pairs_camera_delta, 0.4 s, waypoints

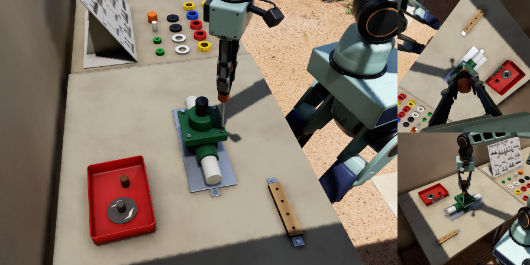R 60 -118 722, -1 67 74, -35 69 -63, 29. Base. Camera 717, 1 -67 -74

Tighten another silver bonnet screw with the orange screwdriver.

position x=-1 y=+3 z=+3 rotation rx=-0.2 ry=+33.4 rz=+36.6 grip=-29 | base forward=+0 left=+0 turn_left=+0.0
